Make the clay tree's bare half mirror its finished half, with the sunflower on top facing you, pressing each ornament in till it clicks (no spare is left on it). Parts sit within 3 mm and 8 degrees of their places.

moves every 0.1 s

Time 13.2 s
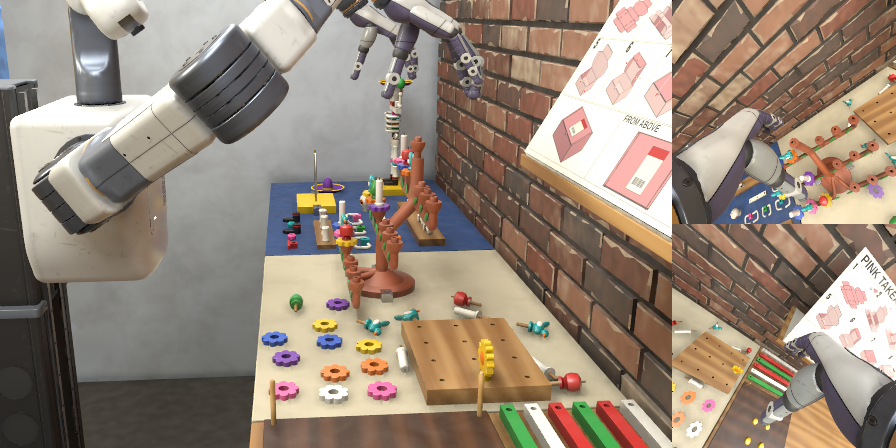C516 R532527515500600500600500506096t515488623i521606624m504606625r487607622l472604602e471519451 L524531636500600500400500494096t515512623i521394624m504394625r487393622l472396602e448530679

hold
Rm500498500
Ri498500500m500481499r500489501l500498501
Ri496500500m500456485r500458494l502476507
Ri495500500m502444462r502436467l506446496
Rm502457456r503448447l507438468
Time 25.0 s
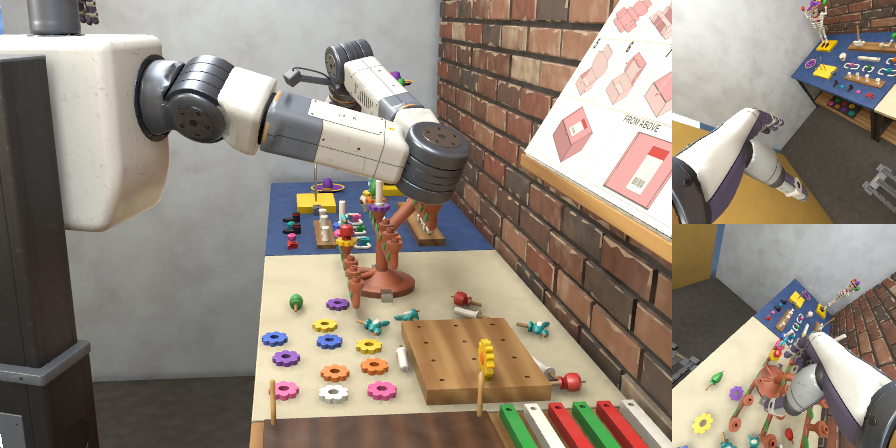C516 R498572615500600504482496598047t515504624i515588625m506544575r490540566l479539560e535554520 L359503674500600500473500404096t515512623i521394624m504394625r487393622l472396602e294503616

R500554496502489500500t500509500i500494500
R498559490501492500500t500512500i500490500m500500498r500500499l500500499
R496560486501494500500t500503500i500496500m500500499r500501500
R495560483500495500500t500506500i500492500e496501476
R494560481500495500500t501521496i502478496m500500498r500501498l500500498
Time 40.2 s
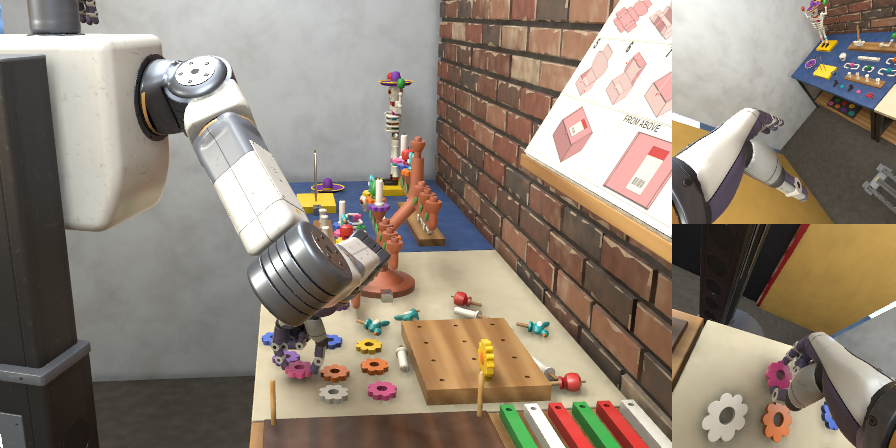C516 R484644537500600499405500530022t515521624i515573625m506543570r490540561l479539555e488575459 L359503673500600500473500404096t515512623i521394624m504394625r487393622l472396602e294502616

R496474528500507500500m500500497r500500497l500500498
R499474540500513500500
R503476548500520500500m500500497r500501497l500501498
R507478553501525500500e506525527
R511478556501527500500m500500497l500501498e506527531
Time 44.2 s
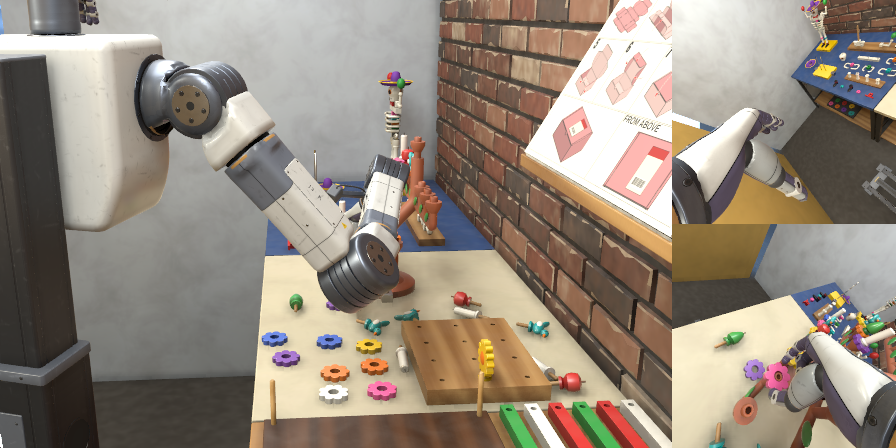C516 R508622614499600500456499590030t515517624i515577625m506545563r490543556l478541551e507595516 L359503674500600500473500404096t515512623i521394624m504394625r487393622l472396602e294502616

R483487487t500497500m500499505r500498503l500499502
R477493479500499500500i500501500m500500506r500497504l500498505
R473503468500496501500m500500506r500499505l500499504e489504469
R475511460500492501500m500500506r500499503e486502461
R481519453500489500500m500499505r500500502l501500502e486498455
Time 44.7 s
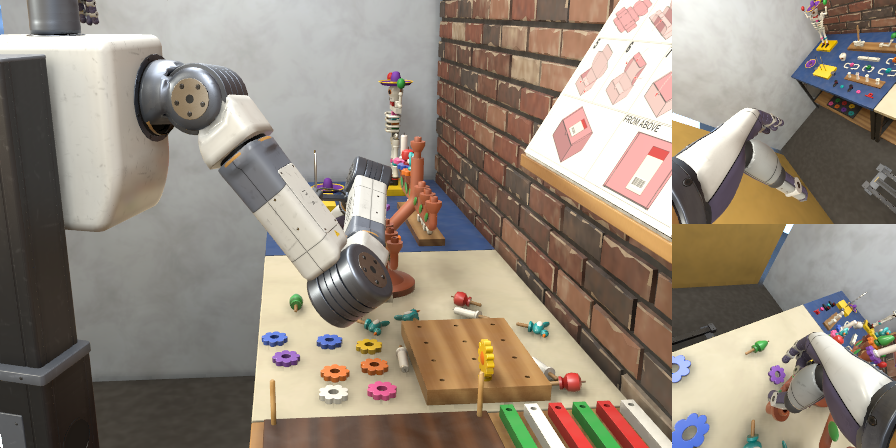C516 R497623600498600500450499587032t515514624i515579625m506544571r490541561l478540556e504596505 L359503674500600500473500404096t515512623i521394624m504394625r487393622l472396602e294502616

R488522451500488499500m500499504r500500502e488492453
R496526450500490499500r500500502e486490452
R500527452500493499500r500500502l500500502e483489454
R503527456499496499500r500500502e481490460
R504525463r500500502l500500502
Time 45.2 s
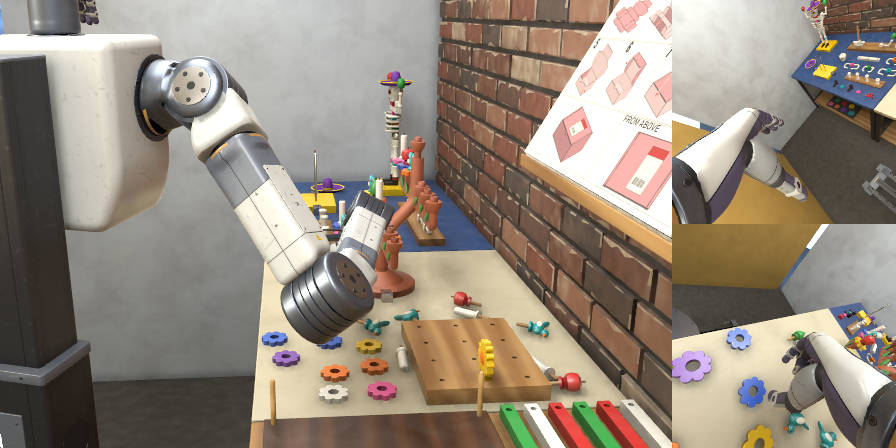C516 R495635577500600500440500580032t515514624i515579625m506544574r490541564l478540558e496592482 L359503673500600500473500404096t515512623i521394624m504394625r487393622l472396602e294502616

R503519475r500500502
R502512486
R501506494
R501503498
hold
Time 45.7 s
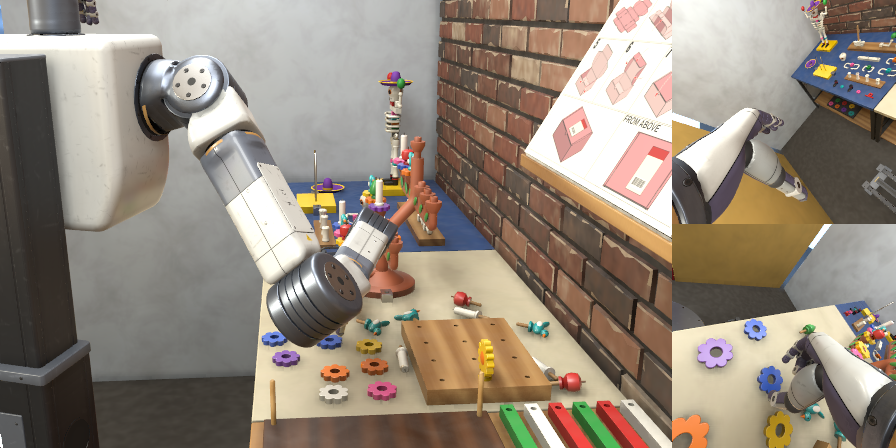C516 R496640572500600500440501580032t515514624i515579625m506544574r490541566l478539559e492590476 L359503674500600500473500404096t515512623i521394624m504394625r487393622l472396602e294502616

hold
R500500499
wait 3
R500504500
R500508500
R501514499
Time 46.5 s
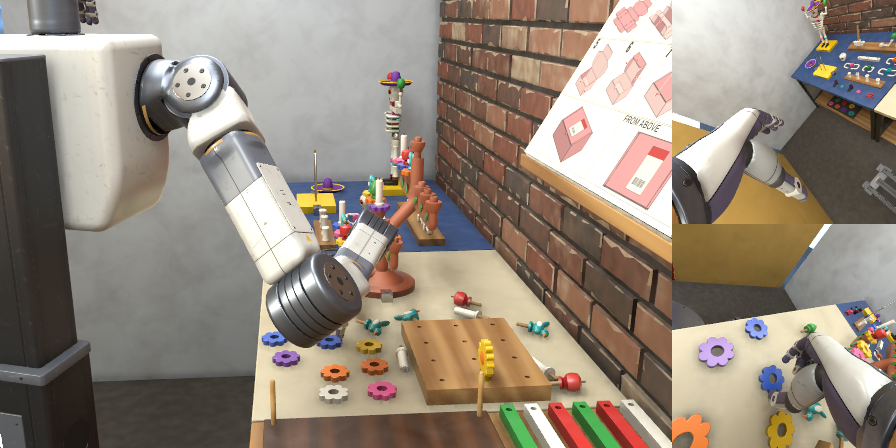C516 R496641571500600499440501580032t515514624i515579625m506544574r490541566l478539559e492590476 L359503673500600500473500404096t515512623i521394624m504394625r487393622l472396602e294502616

R501516499501500500500
R501515500
R500510500
hold
hold
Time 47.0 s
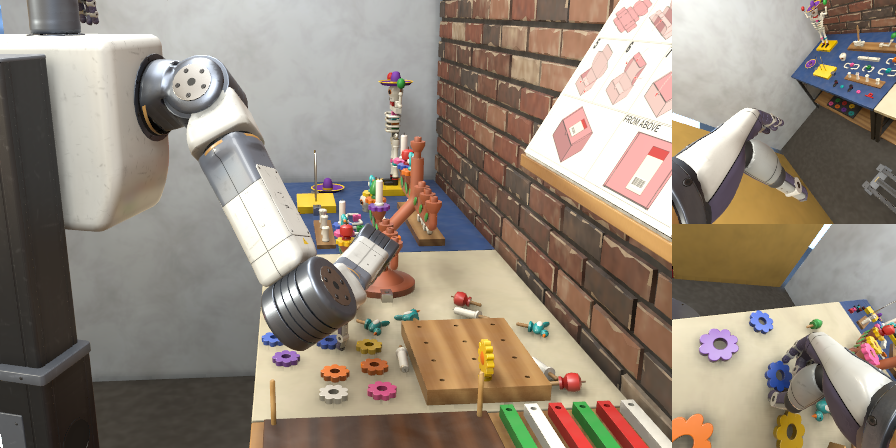C516 R496647571500600500440500580032t515514624i515579625m506544574r490541566l478539559e490591476 L359503673500600500473500404096t515512623i521394624m504394625r487393622l472396602e294502616

Ri500501500
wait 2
R500501500t500505500i500495500
R500502500
Rt500505500
R500502500t500505500i500495500
hold
Rt500505500i500495500
Rt500505500i500495500
Rt500501500i500499500
R500501500t501507499i501493499m500500499r500500499
R501499500t501514497i502486497m500500497r500500497l501500498
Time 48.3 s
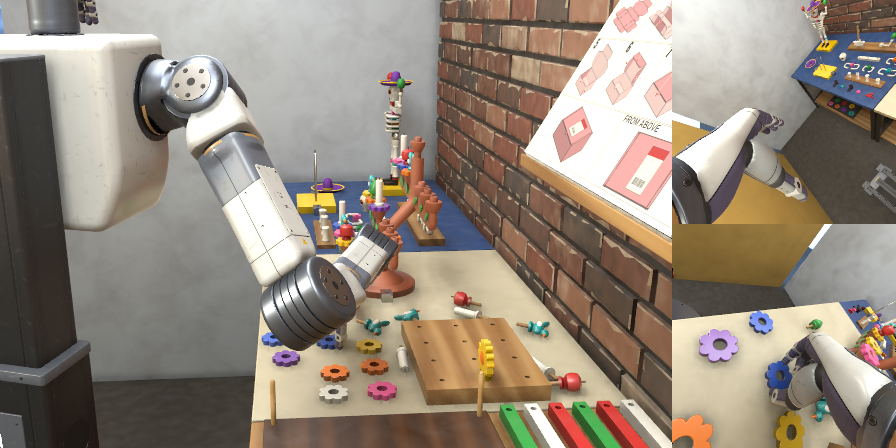C516 R496646571500600500440500580025t515519625i515574626m506544574r490541566l478539559e490591476 L359503673500600500473500404096t515512623i521394624m504394625r487393622l472396602e294502616

R501492501t501518496i502482496
R501482503m500500497r500500497l501500497
R503470509t501518496i502482496m500500497r500500497
R505463515m500500497l501500498
R510458524500503500500m500500497r500500497l500500498
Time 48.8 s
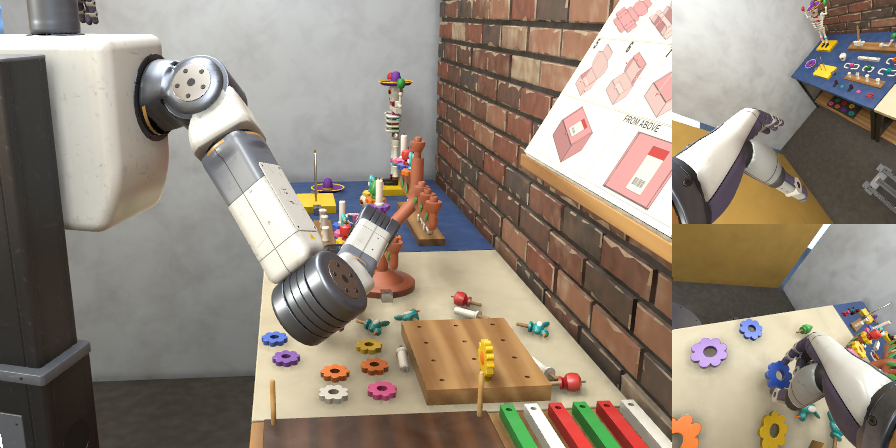C516 R497637574500600501440500580022t515521624i515573625m506544569r490540561l479540556e495590478 L359503673500600500473500404096t515512623i521394624m504394625r487393622l472396602e294502616

R513458530500506501500e522501527
R516462535500510501500m500500497r500501497l500500498e521504532
R518469538500512500500
R519480536500511500500t502517496m500500497r500501498l500501498
R518489533500508500500
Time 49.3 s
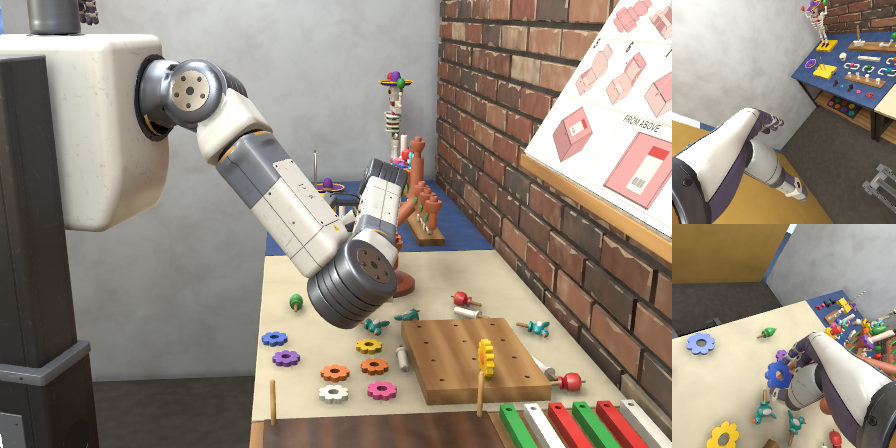C516 R504621589500600500451500587022t515521624i516573625m506544565r490541558l479540553e505590493 L359503674500600500473500404096t515512623i521394624m504394625r487393622l472396602e294502616

R514497524500505500500m500501498r499501498l500501498
R509501515
R505502507
R502501503
hold
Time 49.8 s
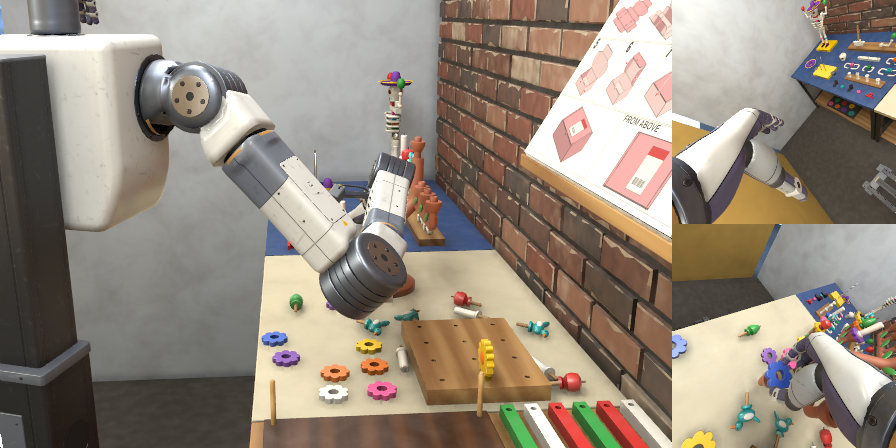C516 R510619598500600500456500590023t515521624i516573625m506545563r490542556l478541551e509591500 L359503673500600500473500404096t515512623i521394624m504394625r487393622l472396602e294502616

hold
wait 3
R500501500
R500503500501500500500
R500507500501500501500
R500509500
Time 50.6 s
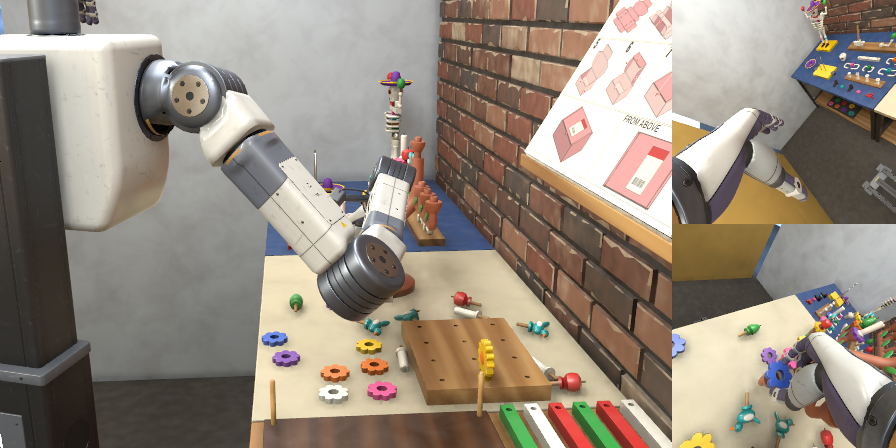C516 R510621598499600501456499590023t515521624i516573625m506545563r490542556l478541551e508591499 L359503674500600500473500404096t515512623i521394624m504394625r487393622l472396602e294502616

R500511500
R500511500501500500500
R500509500
R500507499
hold
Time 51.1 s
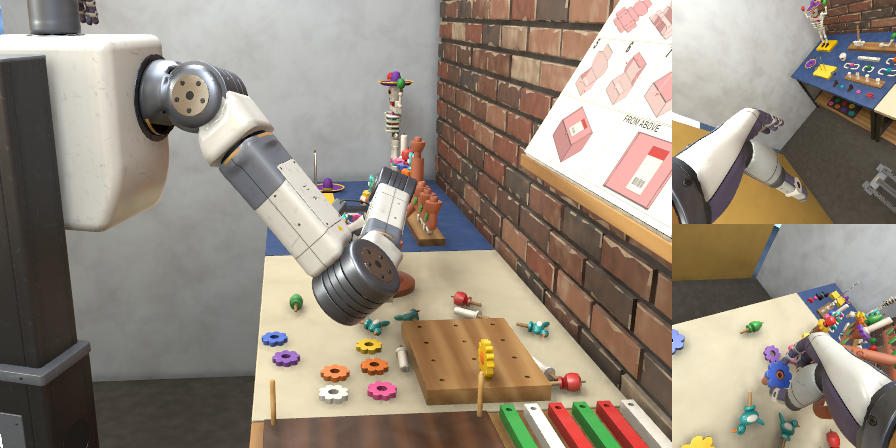C516 R510625598499600502456498590023t515521624i516573625m506545563r490542556l478541551e506592499 L359503674500600500473500404096t515512623i521394624m504394625r487393622l472396602e294502616

hold
R500501500
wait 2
Rt501509499i501491499
R500500500t499500500i500499500
R500496500t500498500i500502500
R499491500t500496500i500504500
R493484502501500497500t500494500i500506500m500499503r500499502l500499502
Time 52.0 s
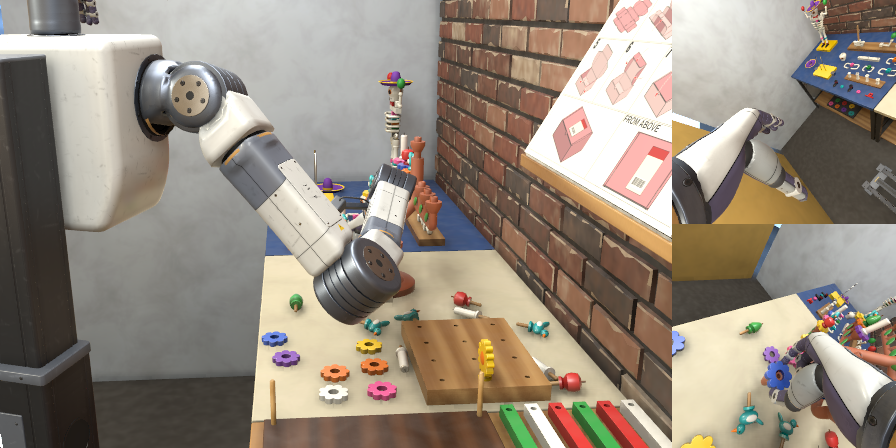C516 R509623598499600502456498590028t515518624i515576626m506545563r490542556l478541551e507592499 L359503674500600500473500404096t515512623i521394624m504394625r487393622l472396602e294502616

R485481505503500493500m500500506r501497503l501498503
R473486510506500487500t500497500i500502500m500500506r500499506l501499505e493506502
R465495515508500483500m500500506e485514504
R462509520510499479500m500499505r500500504l500500502e477520506
R466521524511499477500m500499504r500500502l500500502e470524506
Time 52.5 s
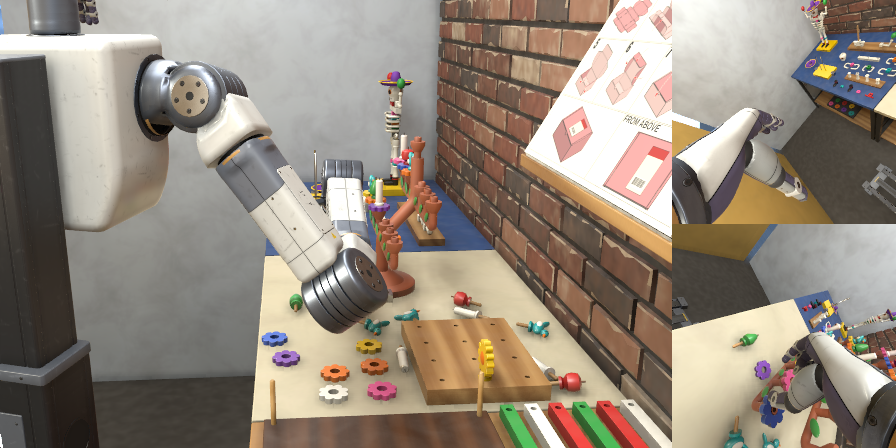C516 R496621605525596513455499590033t515514624i515580626m506544572r490540563l478539556e502596500 L359503673500600500473500404096t515512623i521394624m504394625r487393622l472396602e294502616

R475532524512499476500m500500503r500500502
R486538523512500475500r500500502
R499540518511500476500m500500501r500500502l500500502
R507537513510499479500r500500502
R511528506507499485500
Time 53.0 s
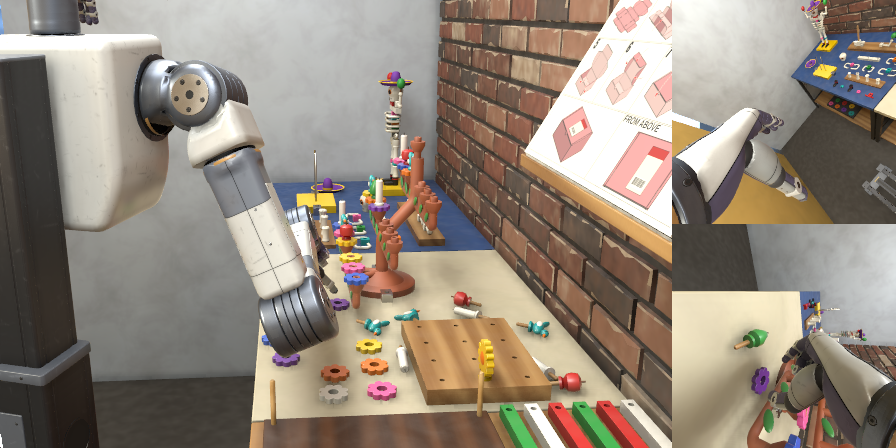C516 R494637615558576529455501589033t515514624i515579626m506544574r490540565l478539559e486606500 L359503674500600500473500404096t515512623i521394624m504394625r487393622l472396602e294502616

R511518502505499490500l501500501
R507509500
R504505500501500498500
R502502500500500499500
R501501500
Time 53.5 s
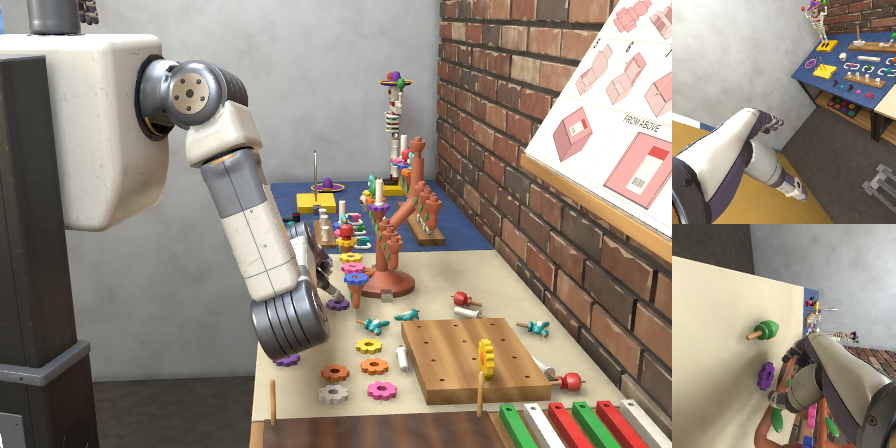C516 R497641615563571531454501589033t515514624i515579626m506543574r490540566l479539560e483606498 L359503673500600500473500404096t515512623i521394624m504394625r487393622l472396602e294502616

hold
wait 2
R501503500501501500500
R503507501
R505513502501501499500
R506514503502501499500
